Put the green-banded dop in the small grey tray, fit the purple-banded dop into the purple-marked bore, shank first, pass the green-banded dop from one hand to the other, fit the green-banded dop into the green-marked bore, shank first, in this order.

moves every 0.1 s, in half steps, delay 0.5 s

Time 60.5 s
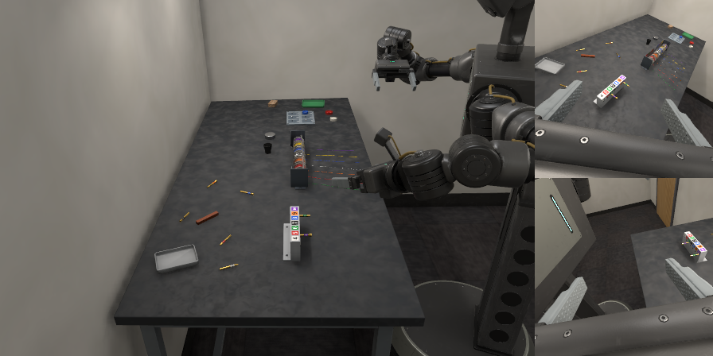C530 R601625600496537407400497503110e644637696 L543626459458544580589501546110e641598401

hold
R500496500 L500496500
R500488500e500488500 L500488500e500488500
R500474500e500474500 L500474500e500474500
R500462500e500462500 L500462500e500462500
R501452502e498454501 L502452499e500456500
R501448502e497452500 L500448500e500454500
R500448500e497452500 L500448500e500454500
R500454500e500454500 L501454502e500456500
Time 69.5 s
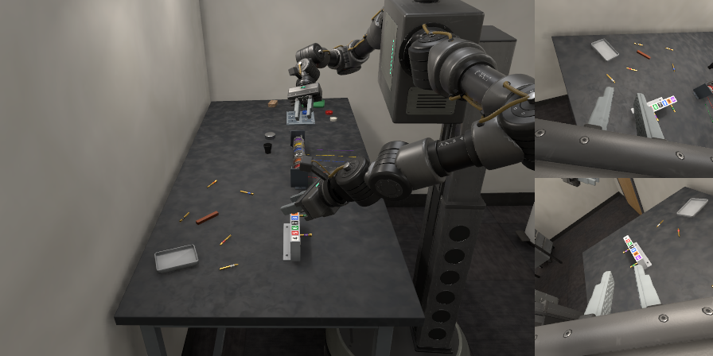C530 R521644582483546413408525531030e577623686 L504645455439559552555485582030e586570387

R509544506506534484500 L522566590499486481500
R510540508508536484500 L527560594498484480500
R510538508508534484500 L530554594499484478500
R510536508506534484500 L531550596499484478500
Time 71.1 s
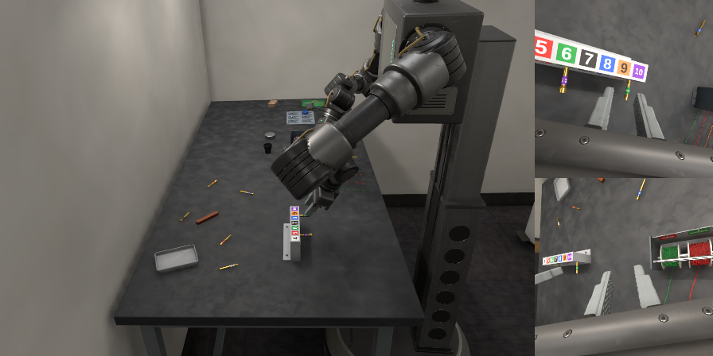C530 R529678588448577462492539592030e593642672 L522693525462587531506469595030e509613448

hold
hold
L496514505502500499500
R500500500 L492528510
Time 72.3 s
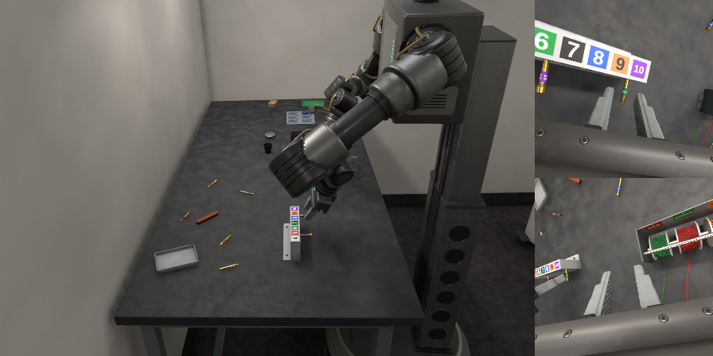C530 R530680588448580470503537593030e589642671 L520700528464588530503469595030e510616450

hold
hold
hold
L500500500
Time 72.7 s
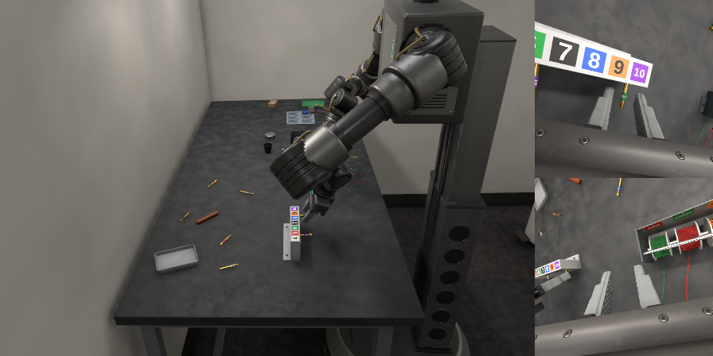C530 R530680588448580470503537593030e589642671 L519702529464588531504469595030e511617451

hold
hold
hold
L512500499
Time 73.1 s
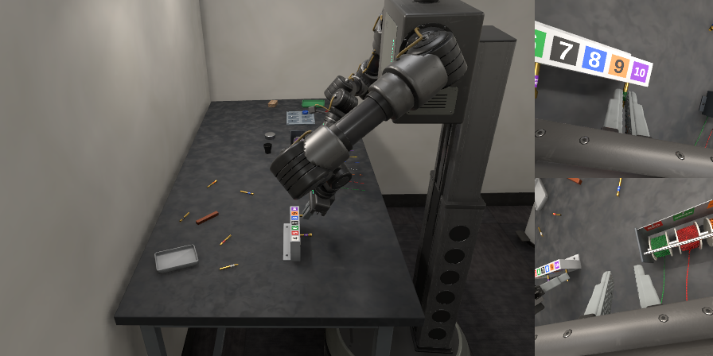C530 R530680588448580470503537593030e589642671 L520702529464588531504469595006e511617451

L522500499
L528500498e502506503
L528498498
L533492499
L536482499
L522466499e488492518
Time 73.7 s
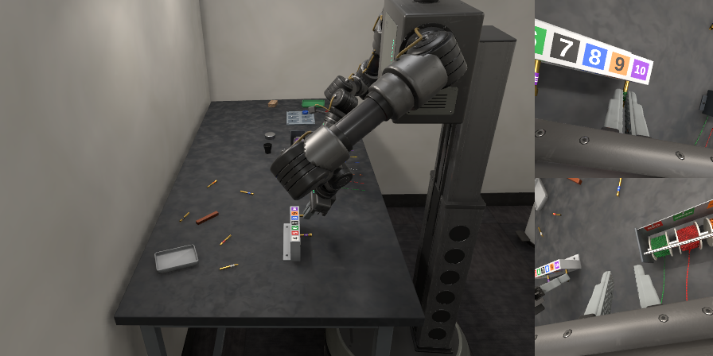C530 R530680588448580470503537593030e589642671 L522702529464588530504469595005e511618451

L504452499e465470544
L492444499499500498500e449456577
L465452488494500499500e457454550
L427468473491502501500e479448478
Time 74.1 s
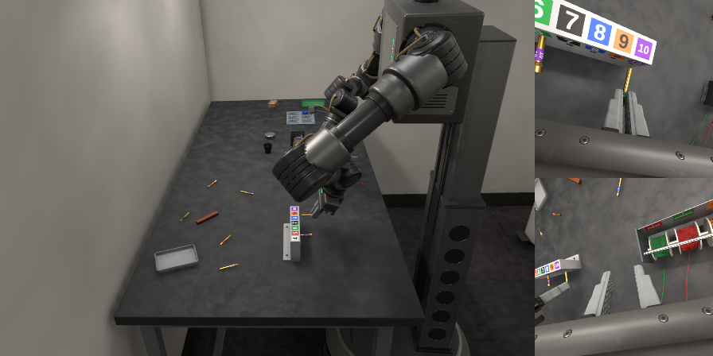C530 R530680588448580470503537593030e589642671 L528700528464588531503469595005e512620451

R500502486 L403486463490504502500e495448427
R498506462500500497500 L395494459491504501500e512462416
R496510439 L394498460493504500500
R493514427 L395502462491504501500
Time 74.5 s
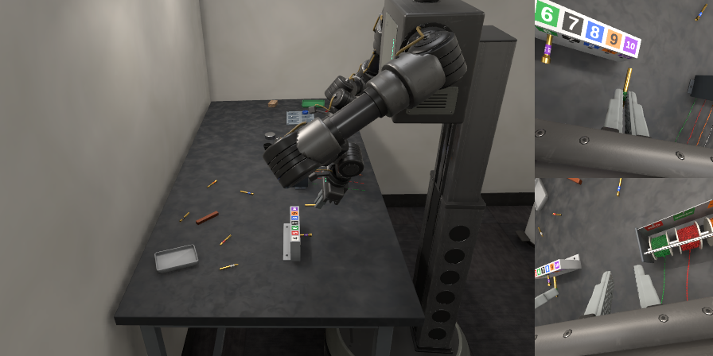C530 R530680588448580470503537593030e590642671 L529691529464588532504468595005e507615458

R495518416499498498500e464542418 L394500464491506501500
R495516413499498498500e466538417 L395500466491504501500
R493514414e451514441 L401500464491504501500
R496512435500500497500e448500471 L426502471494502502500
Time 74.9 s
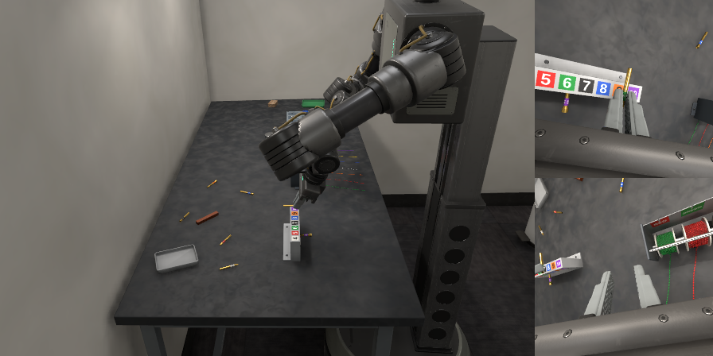C530 R530681584449581470503537593030e587644669 L509688521464590526506475597005e505606450

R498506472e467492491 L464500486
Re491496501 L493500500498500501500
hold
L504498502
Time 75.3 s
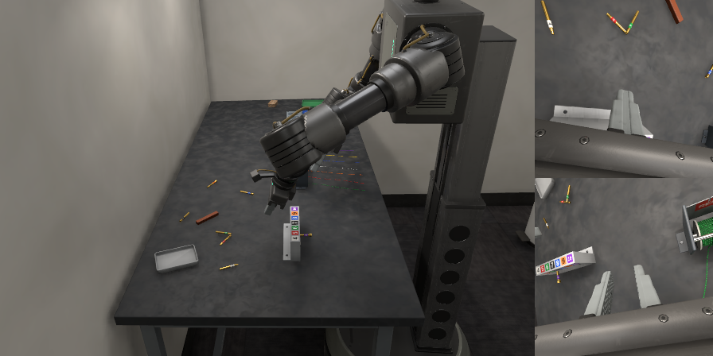C530 R529684567450581469503538593030e578652654 L488689514465591521510481598000e506599441

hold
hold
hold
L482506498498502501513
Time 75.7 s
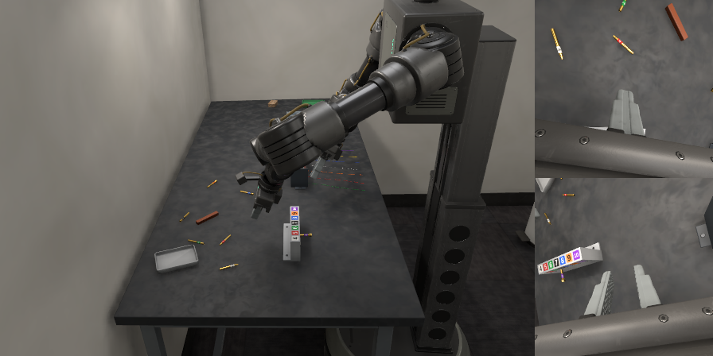C530 R528686561451582469504537593030e572651650 L480689511464591519511483598000e506597440

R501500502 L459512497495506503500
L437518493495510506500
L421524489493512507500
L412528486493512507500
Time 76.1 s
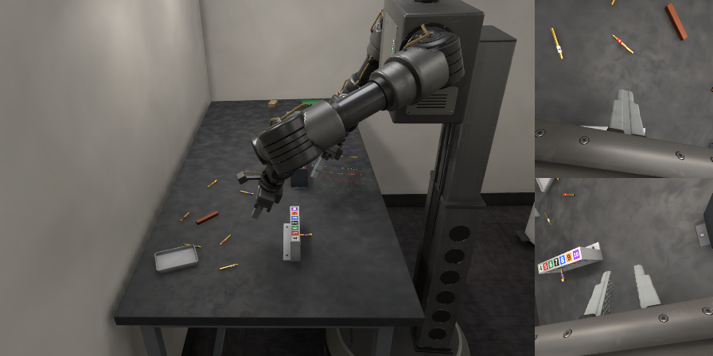C530 R528685561451582469503537593030e572652650 L481689511464591519511484598000e506597441

L409528488491514509500
L410526487491514509500
L413524491492512510500e486506539
Re498498501 L417524490494512509500
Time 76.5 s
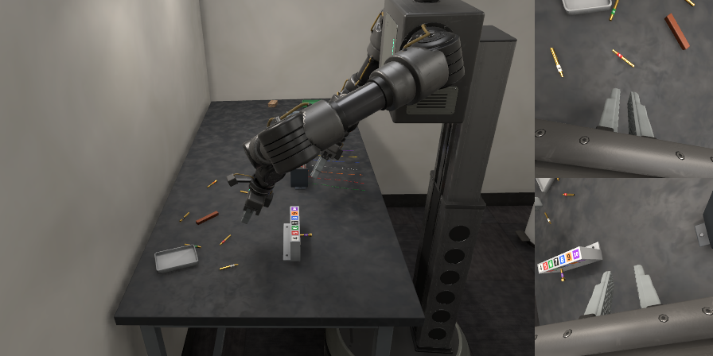C530 R529685561451582469503537593030e573652650 L469692510462591518517488598013e505598443

L424520490493512507500
L443516491495508506500
L462512495496504505500
L482504498
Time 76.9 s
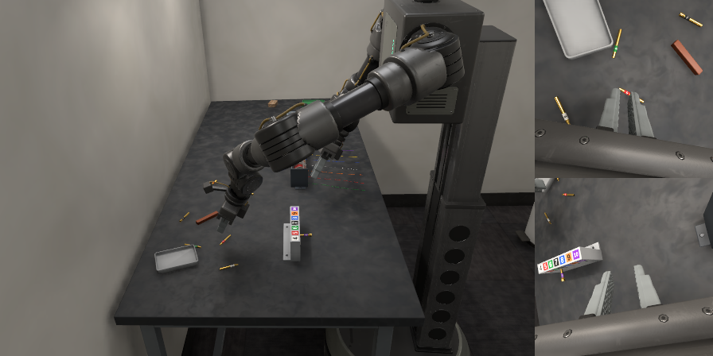C530 R528686561451582469503537593030e573652650 L453698508459590516526494596013e503599448

L494500499
hold
hold
hold
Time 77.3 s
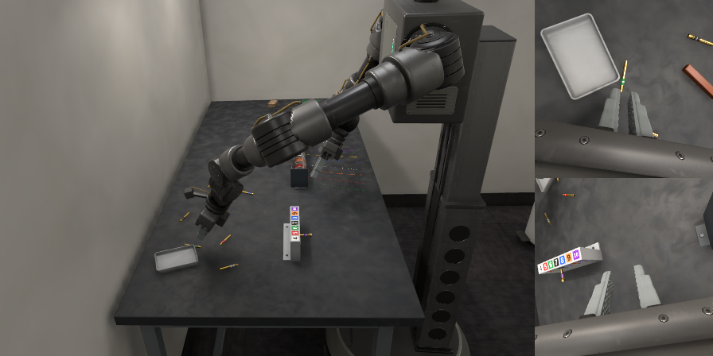C530 R528686561451582469504537593030e572651650 L439702506456589516532499595013e501601456

L480504507
L460506516499498498500
L446508524499496498500
L443512523499494498500
L455520517499494498500
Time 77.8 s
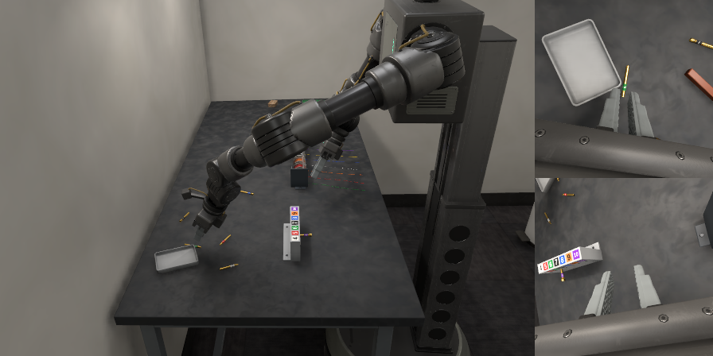C530 R528685561451582469503537593030e572651650 L438702506456588516533500594013e501602458

L475526510
L492530503
L497528500
L499522498
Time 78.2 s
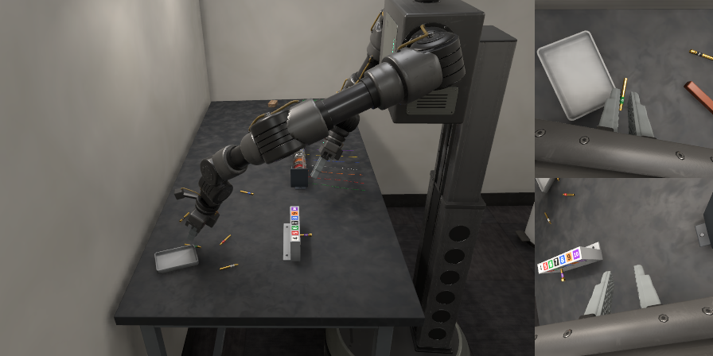C530 R529685561451582469503537593030e572651650 L431703508456589515532500595013e500604466

L500516500
L501510502
hold
hold
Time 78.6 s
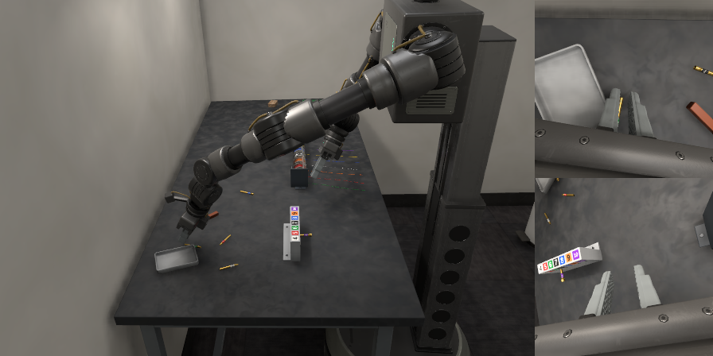C530 R528686561451582469503537593030e572651650 L424708511457589513529500596013e501610480

L500500500500500500487
hold
hold
hold
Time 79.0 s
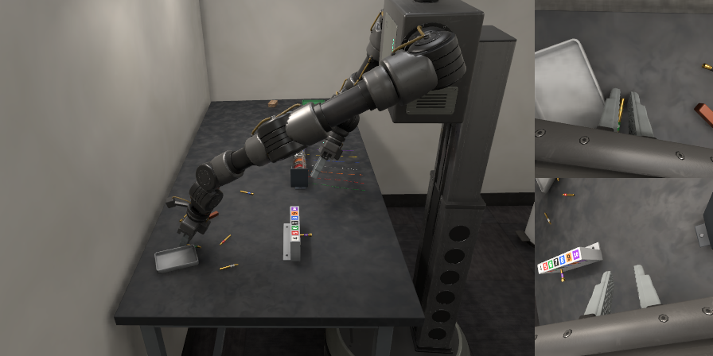C530 R528686561451582469503537593030e572651650 L424712511457589513529500596013e503613485

hold
hold
R497504475e477500482 L499488498
R496510449e452498460 L499478498
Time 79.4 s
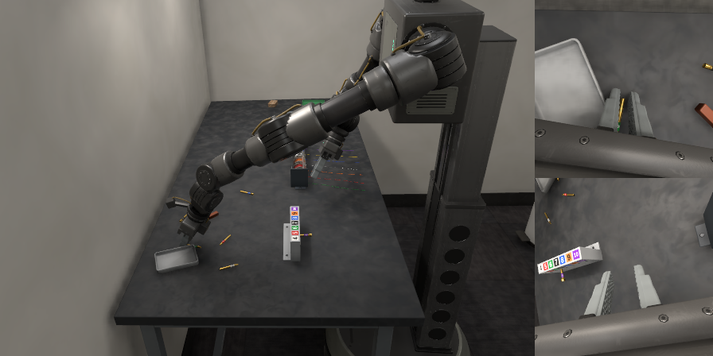C530 R528685561451582469503537593030e572651650 L424712511457589513529500596006e503614485

R493514417500500497500e436502433 L499464498
R492518398e435502411 L500460497
R491520386e441502399 L496456488500498500500
R492520388499498498500e452502397 L496464476502496499500
R494520387e461496393 L491476463502494499500
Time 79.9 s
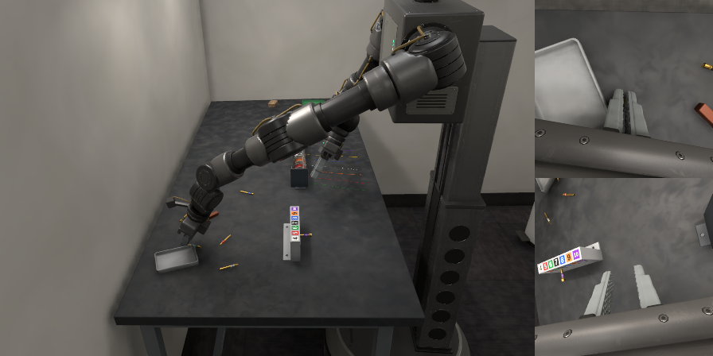C530 R528686559451582469503537593030e571651649 L425712511457589513529500596005e502613484

R492520388499498496500e468492393 L488490452500492500500
R492520395e477490398 L488502448500492500500
R494516404e483488409 L488502448500492500500
R495512427e489490432 L489502454500494500500
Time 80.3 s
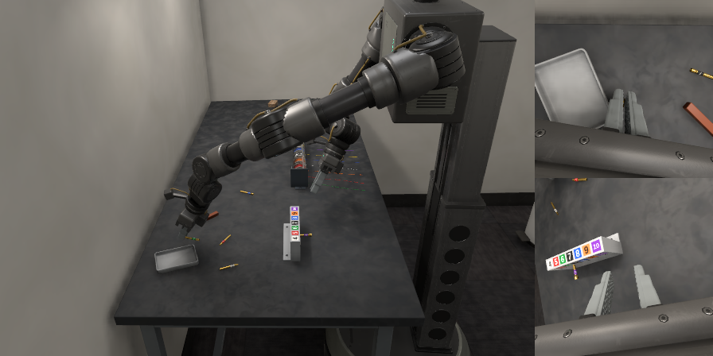C530 R526689540452582469504537593030e557651633 L424704510456589513529500596005e499606476

R498506452e494492453 L492500464500494500500
R499504478499500498500e497496478 L496500481
Re498498494
L498498501
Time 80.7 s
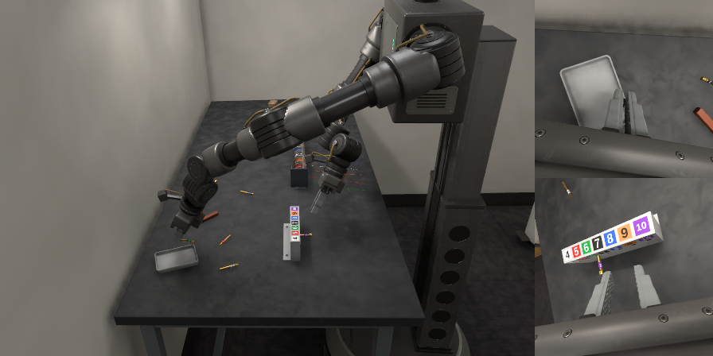C530 R525694517454583469504537593030e550650611 L422701501456589511524500597005e499604470

hold
hold
L502514499
R499502498 L502528499
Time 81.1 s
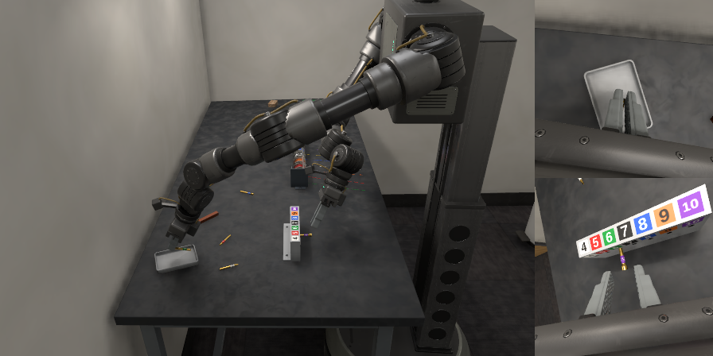C530 R524696506455583469504537593030e548648600 L420701493456589510520499598005e500604468

R493512497 L500536500498500501500
R488522494 L498534501
R486524490 L500526500
R486522490 L502518499
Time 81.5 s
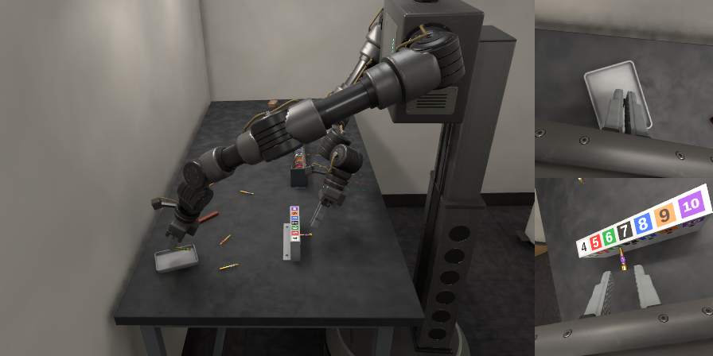C530 R524696506455583468504537593030e548648600 L420701493456589509520500598005e500605469

R490520492 L499512498
R492516496 L501510502
R496508498
R497502500
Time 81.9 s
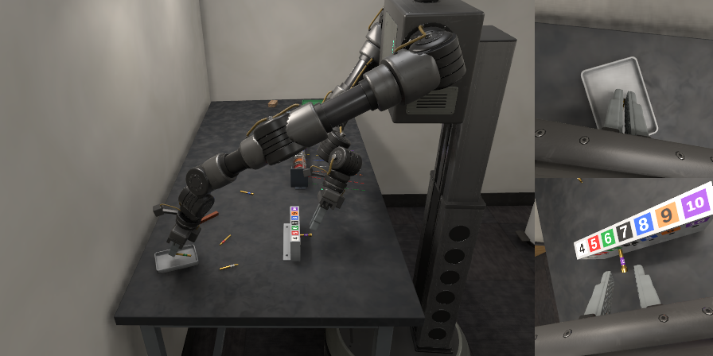C530 R522699505455583468504537593030e546647598 L420708493455589509520500598005e502611476

L500500500
R500500500500498500470 L500500500500500500519
hold
hold
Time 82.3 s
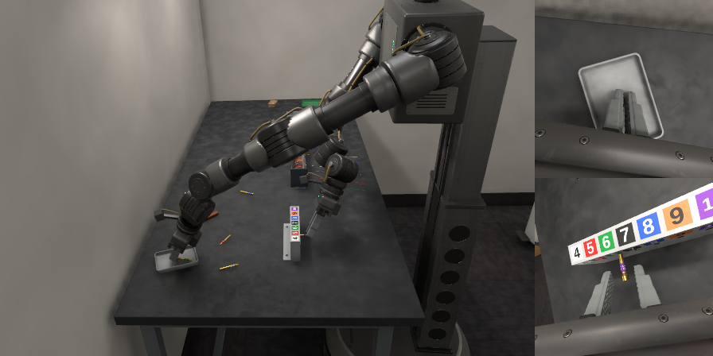C530 R520702503455584468504537593030e545646597 L420711493455589509520500598005e503614479

hold
hold
hold
L502498499
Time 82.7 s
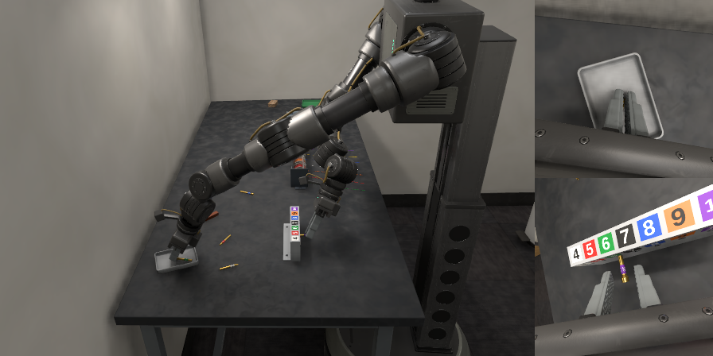C530 R520703503455584468504537593030e545646597 L420711493455589509520500598007e503614480

R506500498 L502484499
R512500499 L503468498
R516500498 L515462497501500502500
R517500500 L530468494502500503500
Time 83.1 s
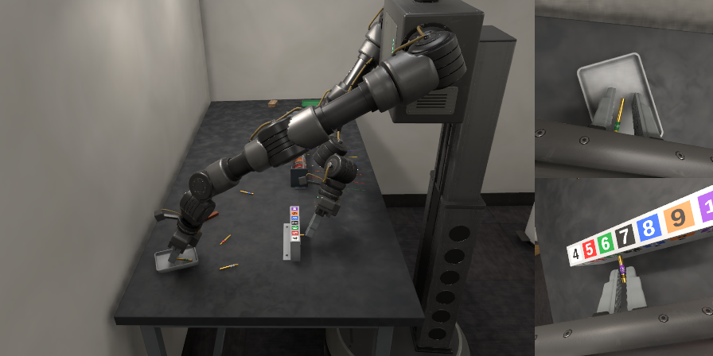C530 R520703503455583468503537593009e545646597 L420711493455589509520500598024e503614480

R516500498 L534474493501500504500
R514500500 L530482494501500504500
L518492497
hold
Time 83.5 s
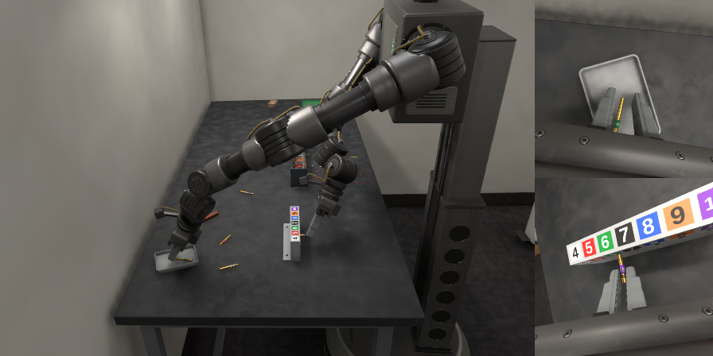C530 R521703503455583468503537593009e545646597 L420708493455589509520500598024e501610474

hold
hold
L501500502
R504498499
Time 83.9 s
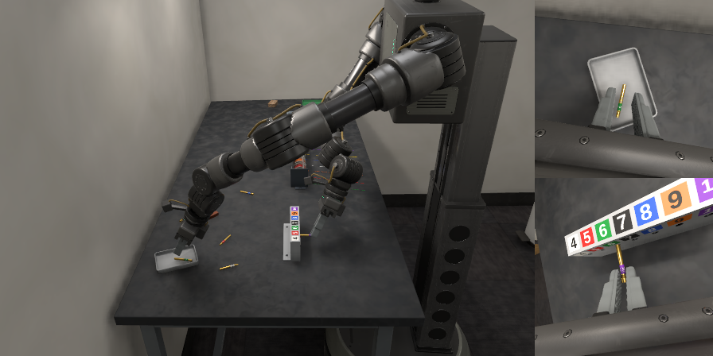C530 R524703503455584468503537593009e546646597 L427702491452587509519501598024e502604457

R510498500
R520500508
R528500522
R527500545
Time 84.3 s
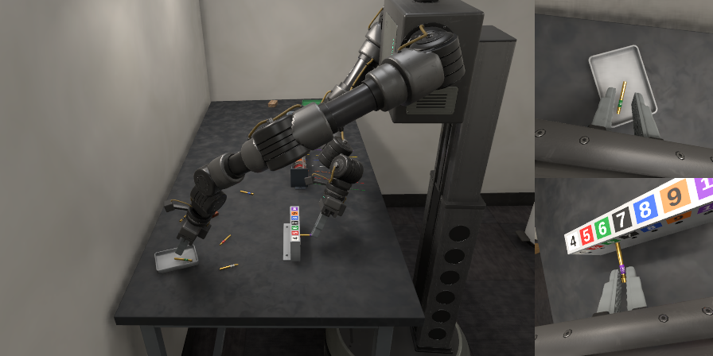C530 R524703503455583468503537593009e546646597 L427702491452587509519500598024e502604457

R516500572
R508502587
R504502593
R499500574
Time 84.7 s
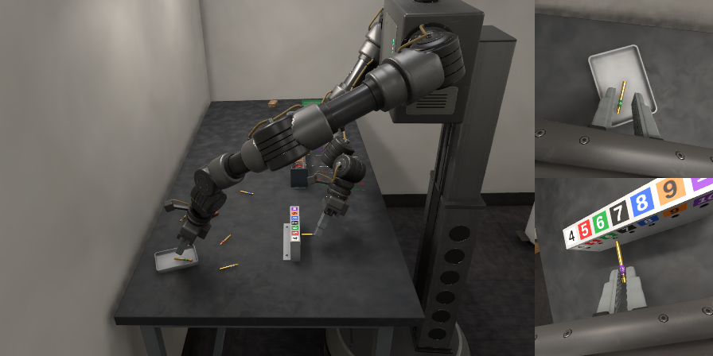C530 R527703504455583468503537593009e546647597 L427702491452587509520500598024e502604457

R488500550
R480500524
R481502508
R488502501
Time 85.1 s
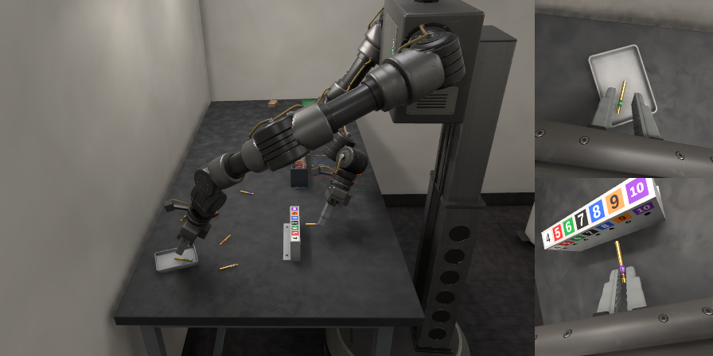C530 R530703519455583468503537593009e545647610 L427702492452587509520500598024e502604457

hold
R498498501
hold
hold
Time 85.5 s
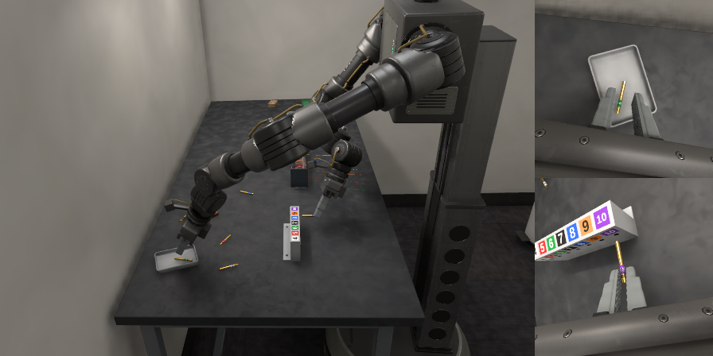C530 R527703528455584468503537593009e544645621 L427702492452587509520500598024e502604457

R500500500499500498500
R497500500500500497500e517512503
R496500501
R494500502
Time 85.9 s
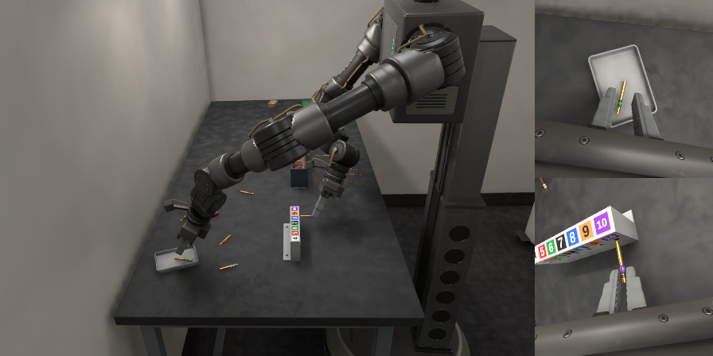C530 R527703528455583468503537593009e544645621 L427702492452587509520500598024e502604457

R493498500
R493500500
hold
hold
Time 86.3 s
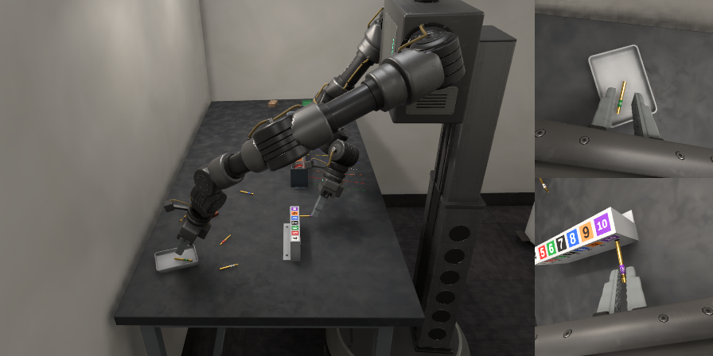C530 R526703528456584468504537593009e546646622 L427702491452587509520500598024e502604457

hold
R493500500
R484500502
R481498501
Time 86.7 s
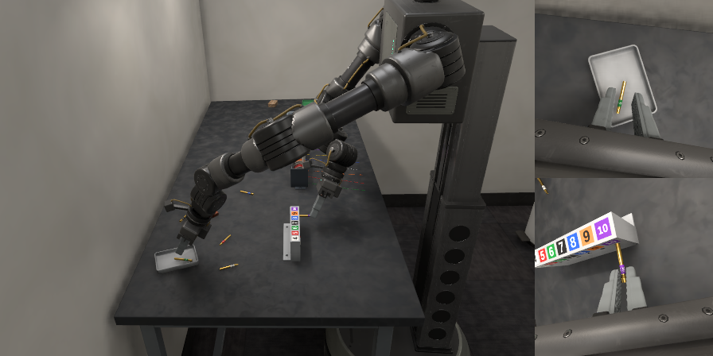C530 R525703528456584468504537593009e547647622 L427702492452587509520500598024e502604457

R483500500
R481500501
R486500500
hold
hold
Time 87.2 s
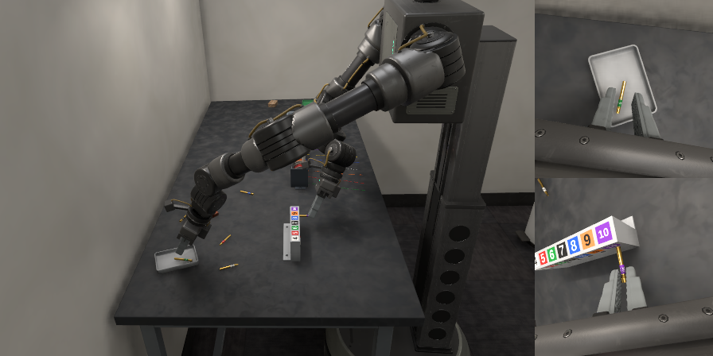C530 R523703528456584468504537593009e546647622 L427702492452587509520500598024e502604457

R497500500
R499500498498500501517
hold
hold
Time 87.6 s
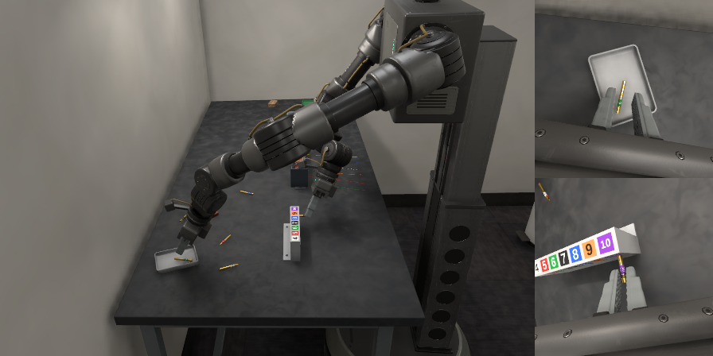C530 R521703528457584468503537593009e546647622 L427702492452587509520500598024e502604457

hold
R503498500 L500502500
R506488505 L491514501500502500500
R511478509 L482528503
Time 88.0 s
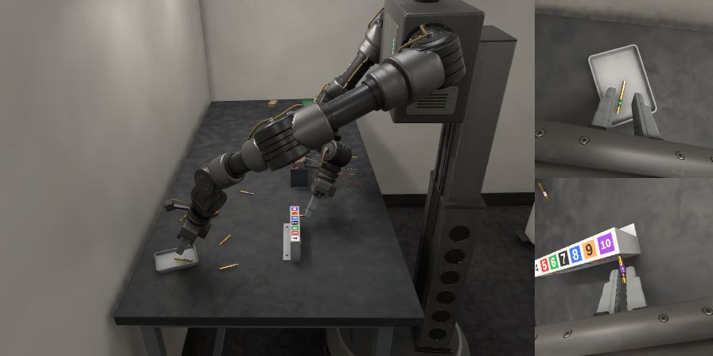C530 R521703528457584468503537593009e546647622 L427702492452587509520500598024e502604457

R515472511 L478534503
R515470511 L479530505
R515472511 L485524503500500500500
R514476510 L494518502
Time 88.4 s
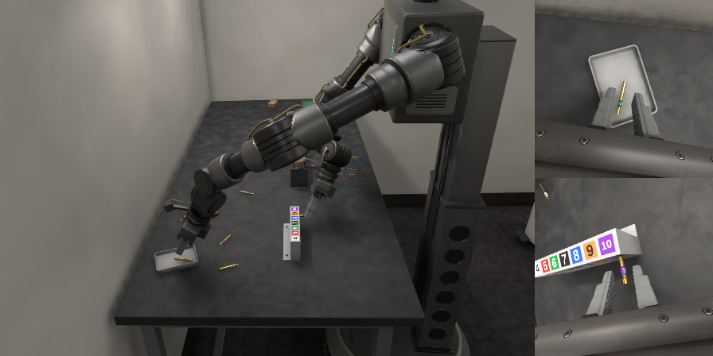C530 R521702528456584467503538593026e546647622 L427703491452587509520500598024e502605459

R509486506
hold
hold
L500500500500500500476
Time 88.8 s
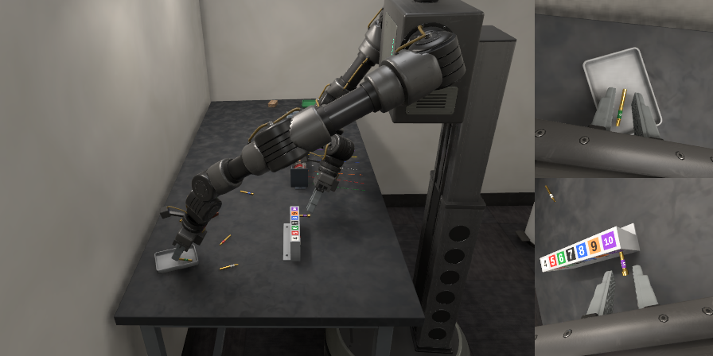C530 R523697530456584467503538593026e549649624 L423708492453588510520500598024e502610467

hold
R500500500 L500500500
hold
hold
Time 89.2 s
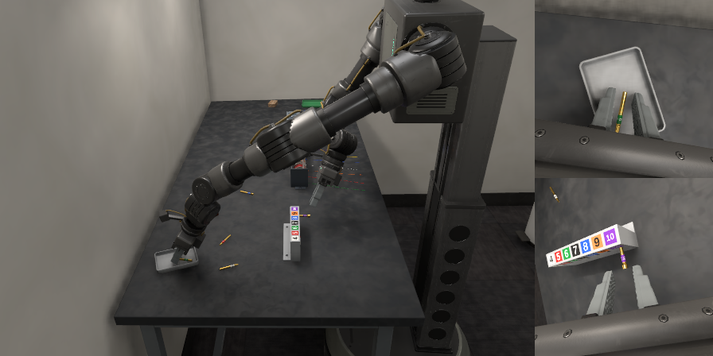C530 R525694531456584467503538593026e553651624 L422711492453588510521500598024e503612471

hold
hold
hold
L500476500
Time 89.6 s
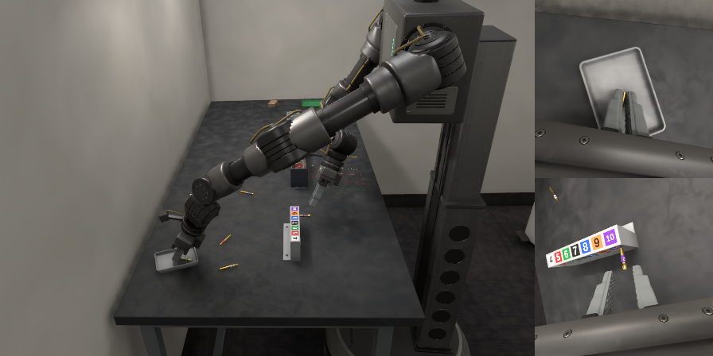C530 R525694531456584467503538593026e553651624 L422711492453588510521500598005e503612471

L500450500
L503426500503500500500
L514418502506500498500
L536418509513498498500
L563430517522496497500
L588454524531494495500e532470397
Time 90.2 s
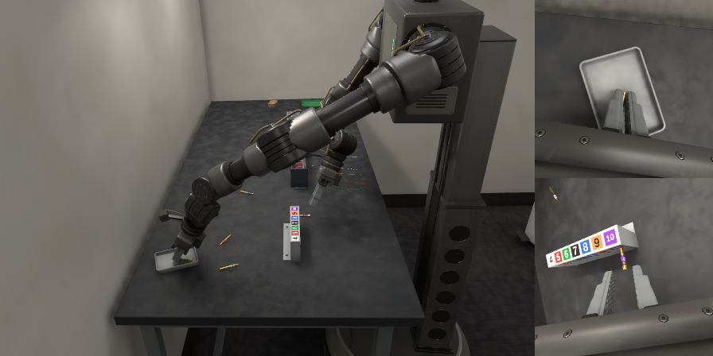C530 R525694531456584467503538593026e553651624 L422710492453588510521500598005e502611469

L603470525537492494500e543490401
L609480526540492491500
L610482528541492493500
L611484529541492493500
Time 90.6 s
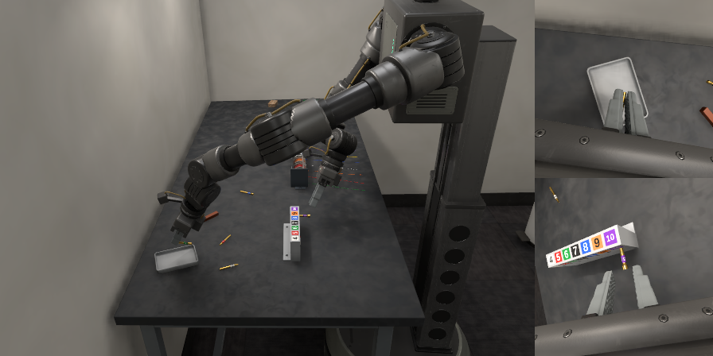C530 R525694531456584467503538593026e553651624 L425694493453587513520496598005e501599454

L611484529541492493500
L610482528541492493500
R502496499 L610484528540492494500
R505482494493500497500 L607482527540492494500e566524451
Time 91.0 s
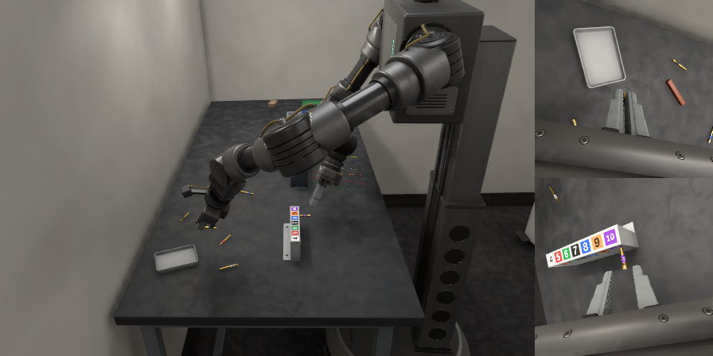C530 R525694531456584467503538593026e553651624 L447686499455583533513469594005e512597429

R512464489485498496500 L610482528541492493500e565524457
R520448483478498496500 L609480526543492494500e567528463
R522438479473498497500 L610480525541492496500
R521434478472496495500e546524489 L610480525541492496500
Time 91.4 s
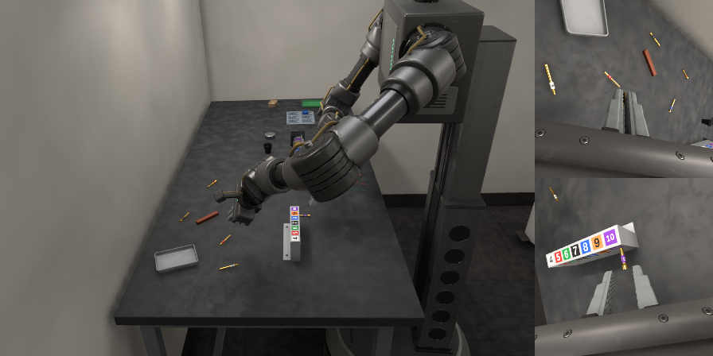C530 R525694531456584467503538593026e554651624 L470682504456573552505444583005e526602416

R522434479471496494500 L608482524540492494500
R522434479471496494500 L601482522538492495500
R521436481474496494500 L594482519534492496500
R516450484479498495500 L575486516527492496500
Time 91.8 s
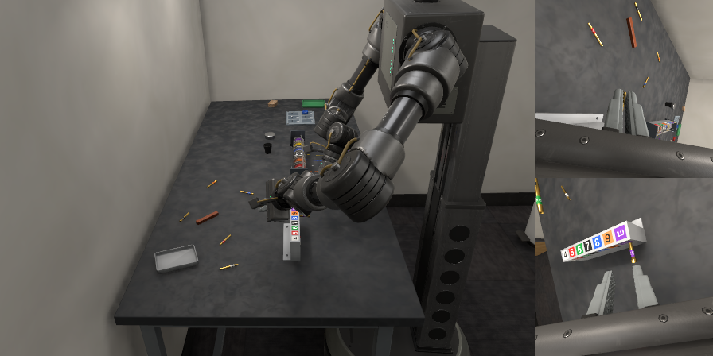C530 R527688529459581459503546589026e558654625 L489679509456560566499425567005e536605410

R509464489486498498500 L550492512520496498500
R505482494492498499500 L526498506512498499500
hold
R500500500 L501500502
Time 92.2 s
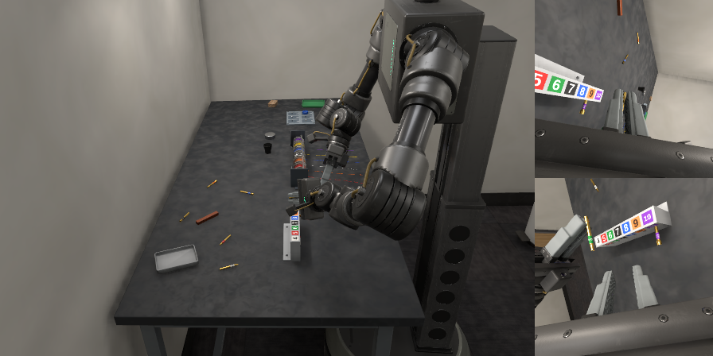C530 R532674525463573443503563578026e566657623 L510674514453542578492411544005e549613406

hold
hold
R495508489499502498500
R489518481500504497500
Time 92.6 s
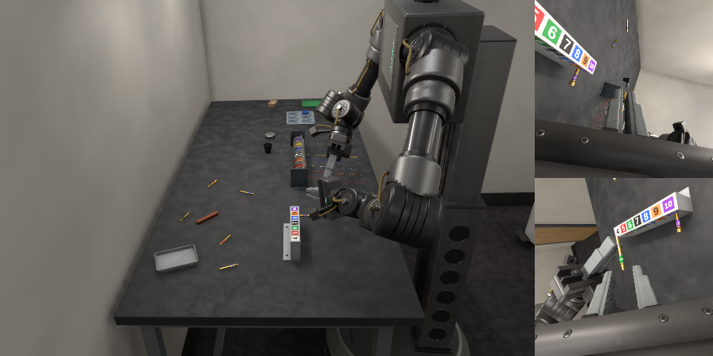C530 R534666522465567434504571570026e565657622 L522672516451531581489405530005e556618406

R488522476
R489518481e524510486
R491516484e522508489
R492514489
